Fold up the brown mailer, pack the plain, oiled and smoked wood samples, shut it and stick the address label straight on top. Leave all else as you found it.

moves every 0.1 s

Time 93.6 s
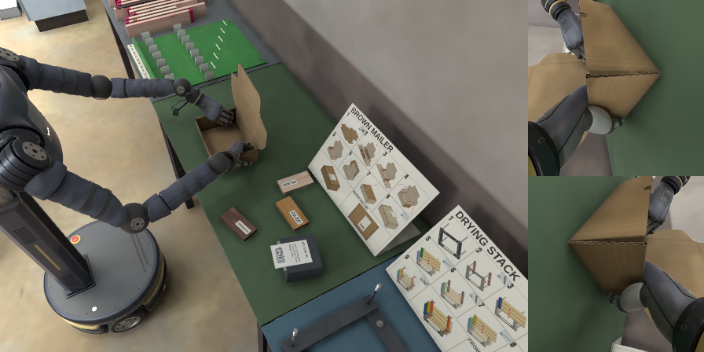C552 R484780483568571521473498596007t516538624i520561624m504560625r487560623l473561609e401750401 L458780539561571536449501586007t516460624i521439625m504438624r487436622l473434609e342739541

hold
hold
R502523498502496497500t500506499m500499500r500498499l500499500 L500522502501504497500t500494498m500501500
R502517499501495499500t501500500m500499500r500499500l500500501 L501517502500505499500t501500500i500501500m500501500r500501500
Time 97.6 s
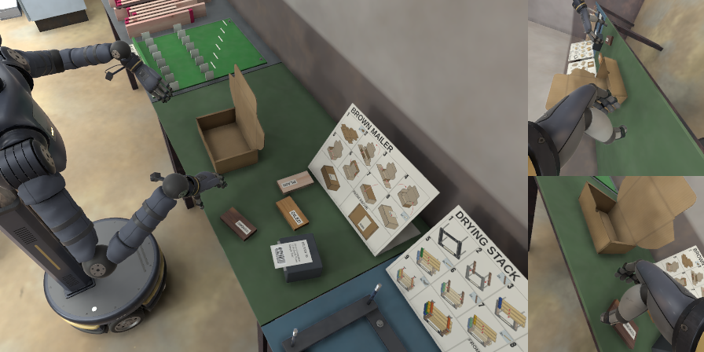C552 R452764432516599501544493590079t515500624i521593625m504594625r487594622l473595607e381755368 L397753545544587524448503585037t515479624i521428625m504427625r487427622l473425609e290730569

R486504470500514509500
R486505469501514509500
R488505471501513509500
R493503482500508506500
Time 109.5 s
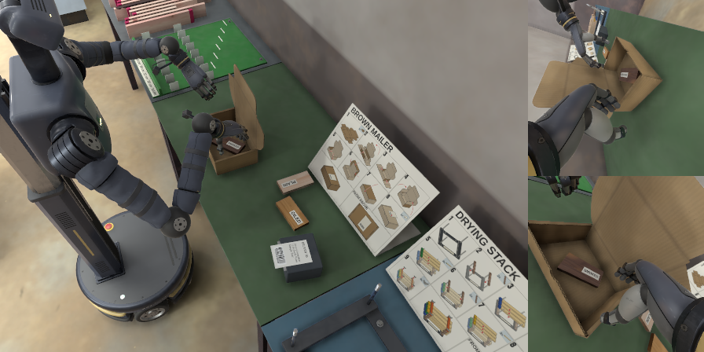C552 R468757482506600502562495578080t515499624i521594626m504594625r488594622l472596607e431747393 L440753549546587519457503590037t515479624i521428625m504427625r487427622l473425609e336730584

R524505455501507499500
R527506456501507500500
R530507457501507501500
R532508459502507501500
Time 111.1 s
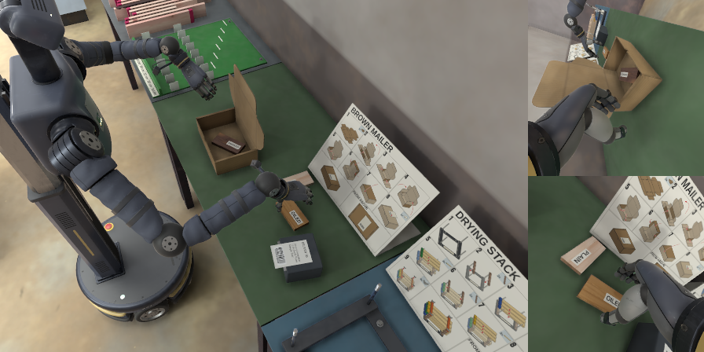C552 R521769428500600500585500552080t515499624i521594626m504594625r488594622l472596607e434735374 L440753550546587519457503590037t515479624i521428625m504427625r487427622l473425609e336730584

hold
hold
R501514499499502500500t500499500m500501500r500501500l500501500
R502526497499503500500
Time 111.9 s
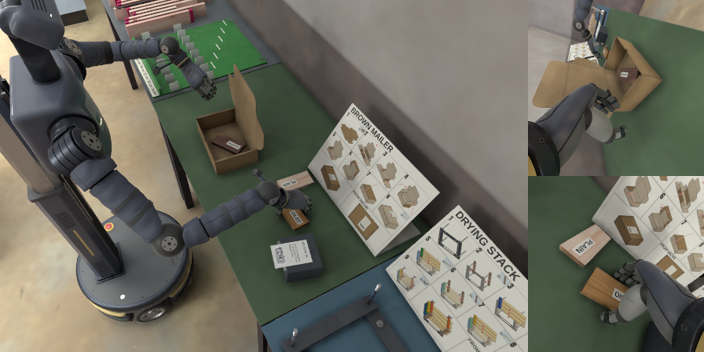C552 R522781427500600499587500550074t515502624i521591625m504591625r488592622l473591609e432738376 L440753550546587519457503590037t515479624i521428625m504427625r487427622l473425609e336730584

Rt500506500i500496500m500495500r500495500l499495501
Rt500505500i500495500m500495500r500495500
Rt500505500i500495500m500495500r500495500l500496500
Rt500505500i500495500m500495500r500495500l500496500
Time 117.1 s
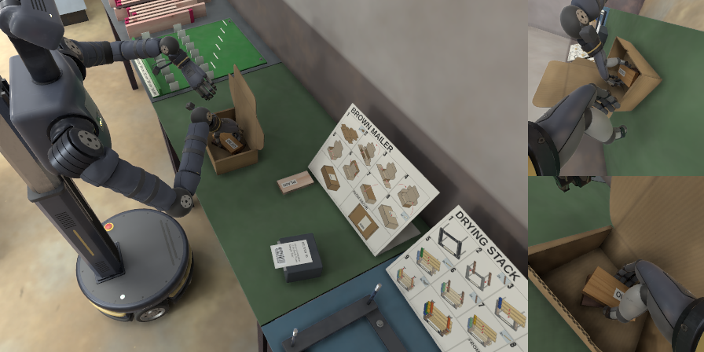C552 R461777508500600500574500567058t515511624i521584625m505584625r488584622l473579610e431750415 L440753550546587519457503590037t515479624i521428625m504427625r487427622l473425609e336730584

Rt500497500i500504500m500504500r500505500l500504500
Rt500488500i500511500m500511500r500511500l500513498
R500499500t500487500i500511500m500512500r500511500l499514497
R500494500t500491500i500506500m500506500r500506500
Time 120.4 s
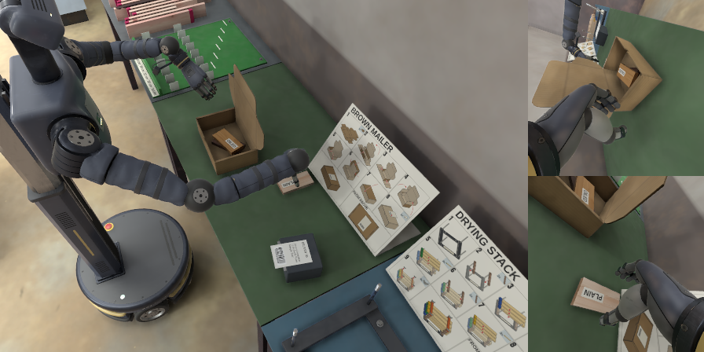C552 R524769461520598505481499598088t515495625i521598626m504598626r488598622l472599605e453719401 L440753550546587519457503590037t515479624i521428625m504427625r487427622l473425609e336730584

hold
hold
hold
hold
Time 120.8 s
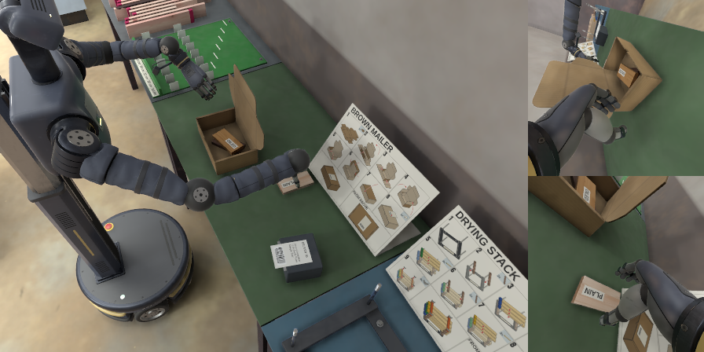C552 R525769460520598504480500598088t515495625i521598626m504598626r488598622l472599605e453719401 L440753549546587519457503590037t515479624i521428625m504427625r487427622l473425609e336730584

hold
R501500500
hold
hold
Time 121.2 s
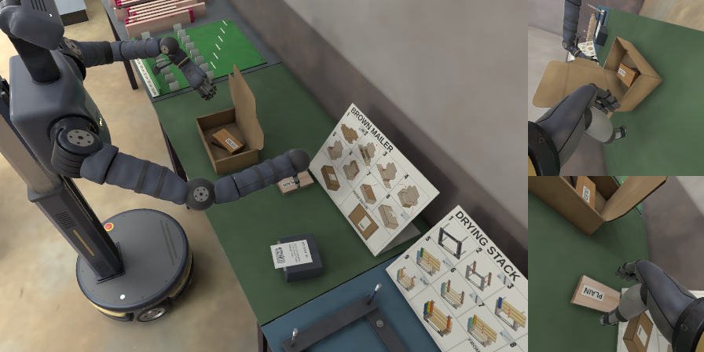C552 R525769460520598504480500598088t515495625i521598626m504598626r488598622l472599605e453719402 L440753549546587519457503590037t515479624i521428625m504427625r487427622l473425609e336730584

hold
R499513499
R499526497
R499527498
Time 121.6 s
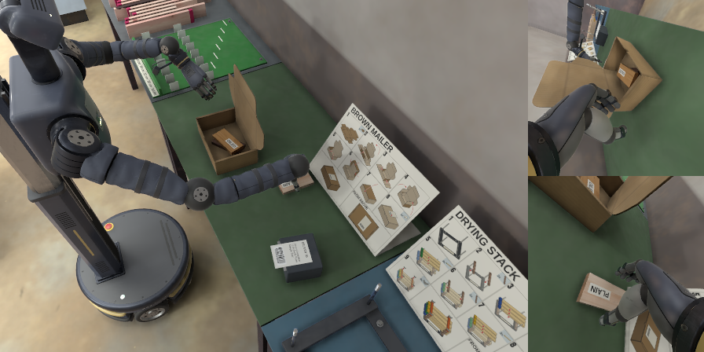C552 R525775460520598504480500598088t515495625i521598626m504598626r488599622l472599605e453721403 L440753550546587519457503590037t515479624i521428625m504427625r487427622l473425609e336730584

R500521500t500504500i500496500m500496500r500497500l501497502
R500513500r500496500l501496502
R500507500t500504500i500496500m500496500r500496500l500497501
Rt500504500i500496500m500495500r500496500l500498501
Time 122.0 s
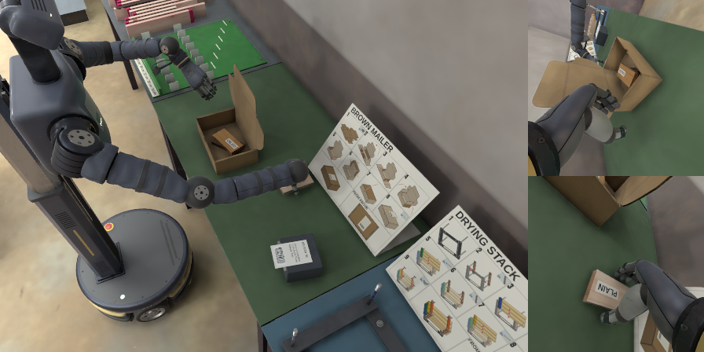C552 R525782460520598504480500598080t515499625i521594626m504595626r488595622l473596607e452723405 L440753550546587519457503590037t515479624i521428625m504427625r487427622l473425609e336730584

Rt500504500i500496500r500496500l500495502
Rt500504500i500496500m500495500r500496500l500495502
Rt500503500i500496500m500495500r500496500
Rt500503500i500496500m500495500r500496500l500495501
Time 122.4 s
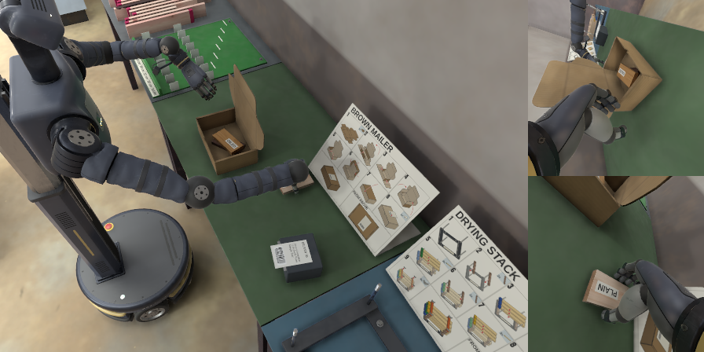C552 R525782460520598504480500598069t515504625i521589625m504587626r488589622l473589609e452723405 L440753550546587519457503590037t515479624i521428625m504427625r487427622l473425609e336730584

Rt500503500i500495500m500495500r500496500
Rt500503500i500495500m500495500r500496500l500497500
Rt500504500i500495500m500495500r500495500l500497499
Ri500495500m500495500r500495500l500497500
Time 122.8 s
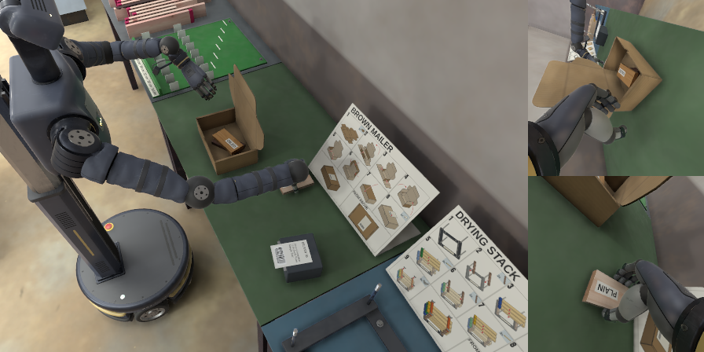C552 R525782460520598504480500598061t515507625i521585625m504582626r488584622l473583609e452723405 L440753550546587519457503590037t515479624i521428625m504427625r487427622l473425609e336730584

Rt500499500i500495500m500500499r500495500l499496500
Ri500495500r500501500l499495500
Ri500495500
Ri500495500l500496500
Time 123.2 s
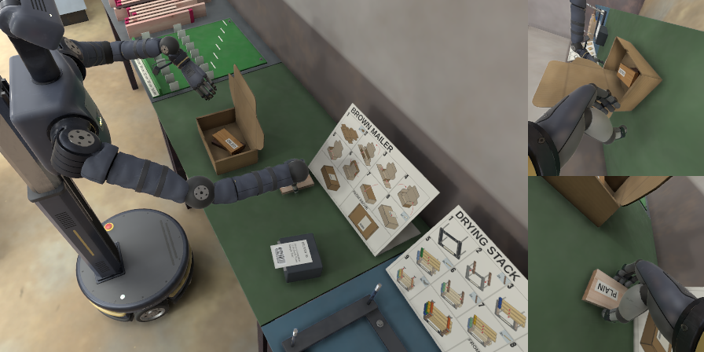C552 R525782460520598504480500598060t515506625i521580625m504583625r488584622l472578609e452723405 L440753550546587519457503590037t515479624i521428625m504427625r487427622l473425609e336730584

R500499500i500495500l500495500
R500490500i501495500
R500478500t500505500i500499500l500502500
R500471500t501515499i500496499m500497500r500499500
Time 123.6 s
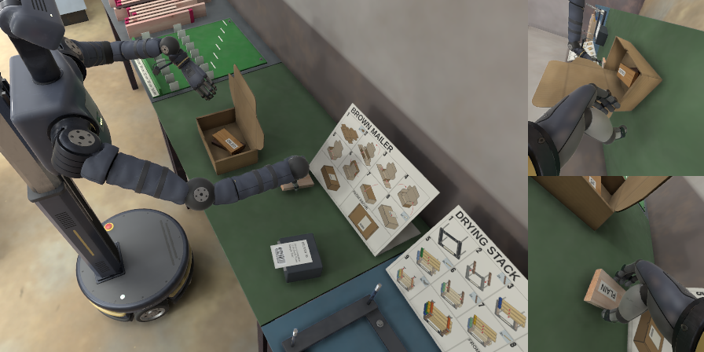C552 R525777460520598504480500598059t515505625i521577626m504583625r488584622l472575609e452722403 L440753550546587519457503590037t515479624i521428625m504427625r487427622l473425609e336730584

R499471500t501523498i499492498m500495499r500497500
R499482500i500488498
R500494500t501520497i500481497m500493499r500497500l500498500
Rr500497499l500496500
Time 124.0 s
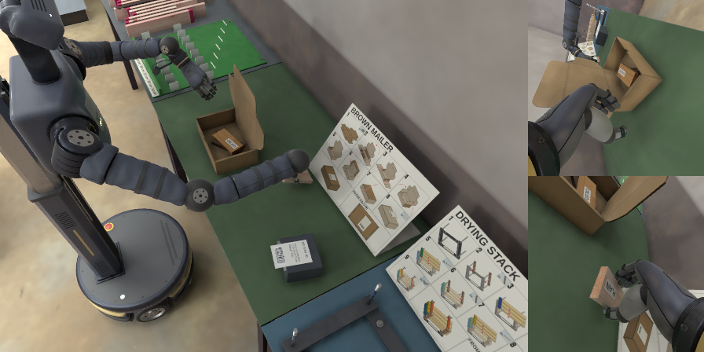C552 R525769459520598504480500598053t515511624i522579625m504579624r488581622l472576609e453720401 L440753550546587519457503590037t515479624i521428625m504427625r487427622l473425609e336730584

Rt502520497i499481497m500494500
R497499499500501500500r500497500
R485492495500506501500
R472486490499511503500e486508456
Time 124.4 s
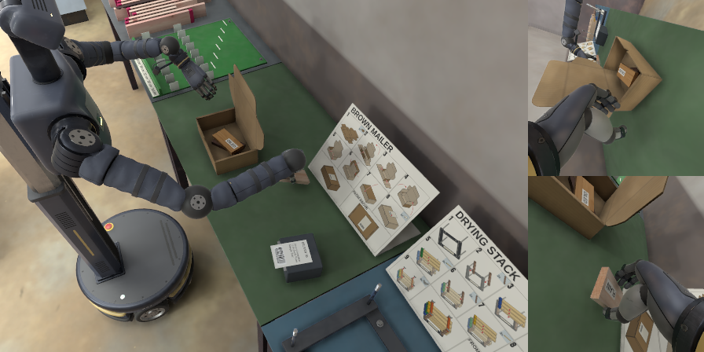C552 R522768459520598503484500599053t515510624i521579625m504578625r488578621l472574609e451721396 L440754550546587519457503590037t515479624i521428625m504427625r487427622l473425609e336730584

R464480489498514504500t502522497r500497500e485502453
R460476492498516504500
R459472498498517504500
R460470503497517504500r500497500
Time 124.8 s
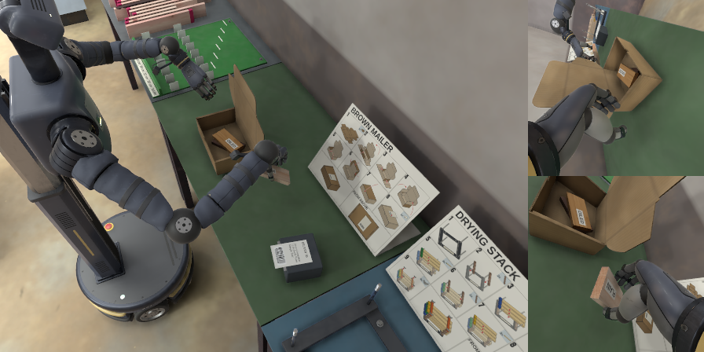C552 R503756455514599494511504599053t515510624i521579625m504578625r488575621l472574609e445721377 L440753549546587519457503590037t515479624i521428625m504427625r487427622l473425609e336730584

R462469508495516503500
R463469512495516502500
R464472519494516500500r500498500
R464477525493516499500
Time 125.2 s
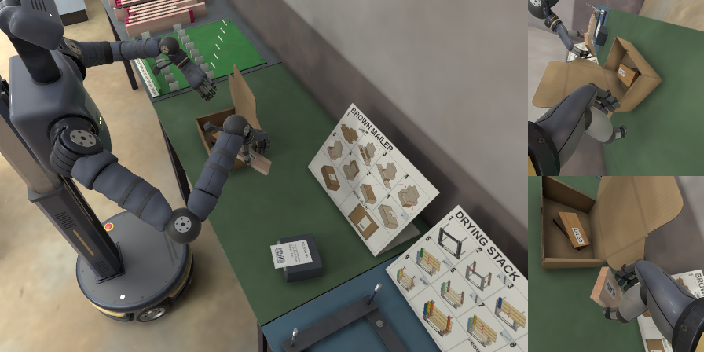C552 R487744460510598483535513593053t515510624i521579625m504578625r488572621l472574609e446718375 L440753549546587519457503590037t515479624i521428625m504427625r487427622l473425609e336730584

R464485531493516497500r500498500
R465494536493515495500
R468503539494513493500
R472510541495512491500
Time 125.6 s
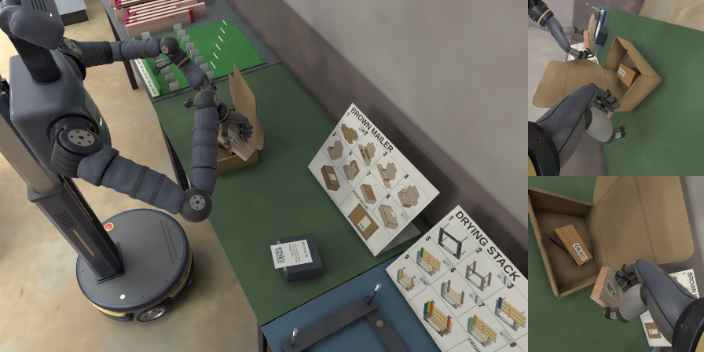C552 R473742474513595472553517583053t515510624i521579625m504578625r488570621l472574609e451719392 L440753550546587519457503590037t515479624i521428625m504427625r487427622l473425609e336730584

R475515542495511489500
R479518543496510487500
R483520544497509486500
R486521544498508485500
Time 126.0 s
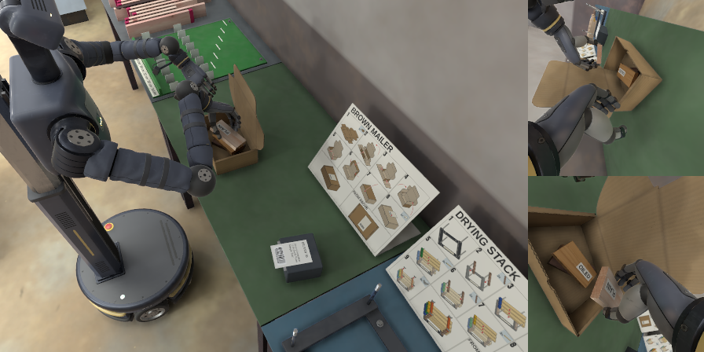C552 R464750495528588462570508571053t515510624i521579625m504578625r488570621l472574609e451724416 L440753550546587519457503590037t515479624i521428625m504427625r487427622l473425609e336730584

R488522543498507484500e489505552
R491523543498507484500e486503551
R494516532499505488500
R497506514
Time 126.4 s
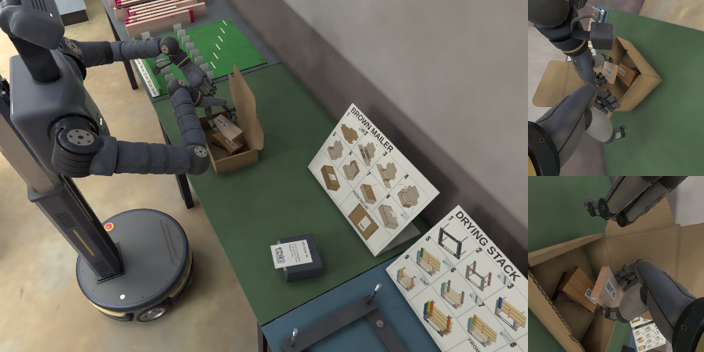C552 R460758511541580457577495564053t515510624i521579625m504578625r488570621l472574609e445726437 L440753550546587519457503590037t515479624i521428625m504427625r487427622l473425609e336730584

hold
hold
hold
hold
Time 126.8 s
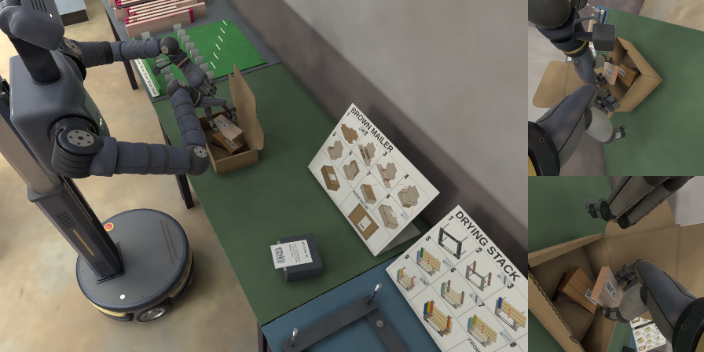C552 R461758510541581458576495564053t515510624i521579625m504578625r488570621l472574609e445726438 L440753549546587519457503590037t515479624i521428625m504427625r487427622l473425609e336730584

R499515500500498499500t503527496i499480496m500494499
R499530500499497499500t504541489i499472493m500490497
R500529499499498499500t505546487i499470492m500488497
R500522499t503536492i499477495m500491498
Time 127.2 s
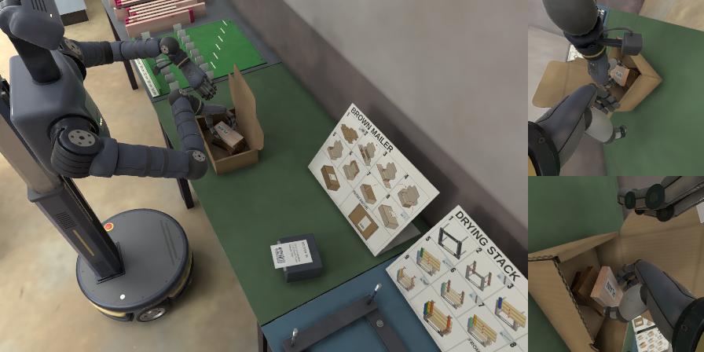C552 R461768510543580458574495567052t516512624i521579625m504578625r488570621l472574609e443730436 L440753549546587519457503590037t515479624i521428625m504427625r487427622l473425609e336730584

R500517500t501512499i499492499m500497499
R500512500t500498500i500501500m500501500r500501500l500501500
R500505500t500497500i500502500m500502500r500503500l500503500
Rt500496500i500502500m500504500r500504500l500504500
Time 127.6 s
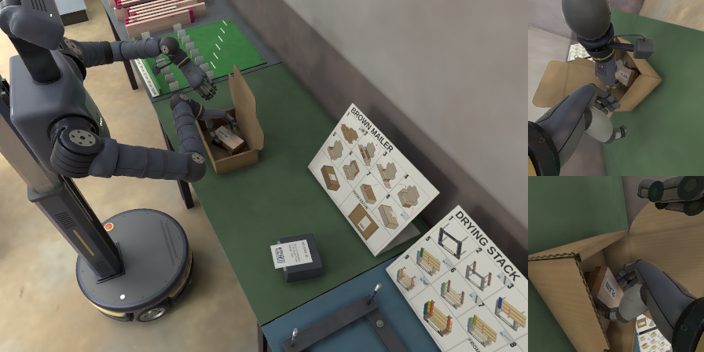C552 R461773510544580458574495567057t516508624i521581626m504580625r488572621l472576609e442732436 L440753550546587519457503590037t515479624i521428625m504427625r487427622l473425609e336730584

Rt500496500i500503500m500505500r500505500l500505500
Rt499492500i500510500m500511500r500518500l500515499
Rt499494500
R500498500t499497500r500513500
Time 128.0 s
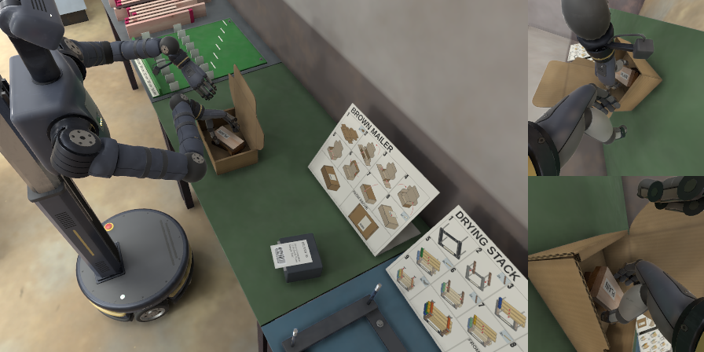C552 R460773510543580458574495567074t515501624i521591626m504590625r488589622l472591609e442732436 L440753550546587519457503590037t515479624i521428625m504427625r487427622l473425609e336730584

R500490499l500504499
R499481499501499501500m500501500
R499474497504497504500e510490490
R499471494508494507500e513490479
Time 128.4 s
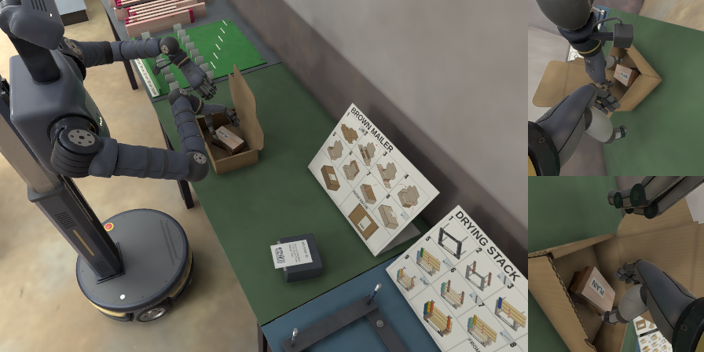C552 R460765510542582461573495568075t515501624i521591626m504591625r488592622l472593608e444730434 L440753550546587519457503590037t515479624i521428625m504427625r487427622l473425609e336730584

R499471492511493509500e512493472
R499474491512493509500e509496472
R499484495507496505500
R499495499502499502500
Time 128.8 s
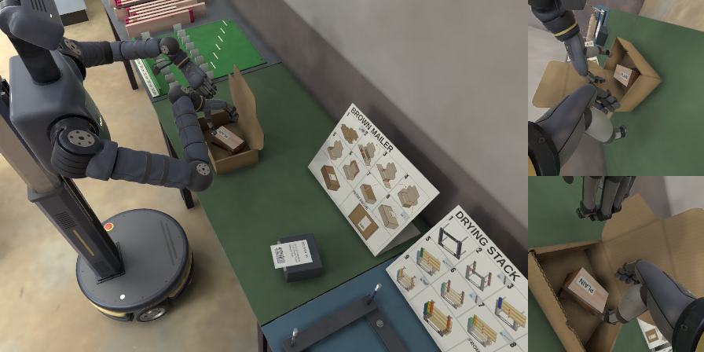C552 R459755507535591478567492574075t515501624i521592626m504592625r488592622l472592608e448727423 L440753549546587519457503590037t515479624i521428625m504427625r487427622l473425609e336730584

R500499501
hold
R500499500501499499500t500504500i500496500m500496500r500497500l500495501 L499502500500500499500r500502500l500501500
R497493500505495497500t500512500i500489500m500488500r500489500l500488501 L491514504498501493500t500494500i500504500m500501500
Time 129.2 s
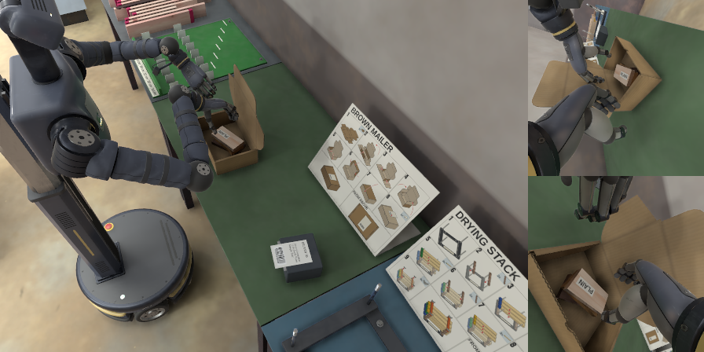C552 R459755508536591480566490575070t515504624i521589626m504589625r488590622l473588610e448727423 L439754550548586518457505590036t515479624i521428625m504427625r487428622l473425609e336730584

R493487502510490495500i500489500m500488500r500489500l500488500 L483526509495503489500t500498500i500501500m500502500r500501500
R491484504513489494500t500511500i500489500m500488500r500488500l500492499 L482524509492506493500t500492499i500505499m500503500
R490482505514491494500t500510500i500489500m500490500r500489500 L487516506488509499500t500502500i500499500m500501500
R491481505515494493500t500509500i500495500m500495500r500495500l500495500 L494508500486509504500
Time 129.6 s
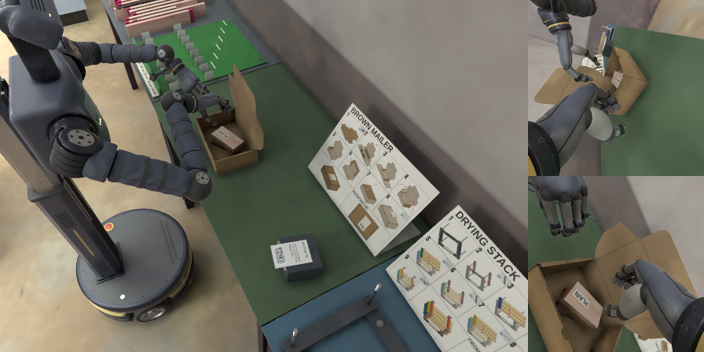C552 R456748510544590501554472580044t515516625i521576626m504575625r488576622l473578609e449728415 L433763552556583504466519592028t515474624i521431625m504430625r487428622l473426609e323730583

R490479506516498493500t500503500i500496500m500496500r500496500 L499500495486508507500
R489475507515503493500t500503500i500498500e497505505 L503494491487507509500
R488472508514507493500t501507499i500494499m500497500e496504516 L506492488487505511500
R490469508513511494500t500502500i500499500m500499500e496503525 L509491484488503513500
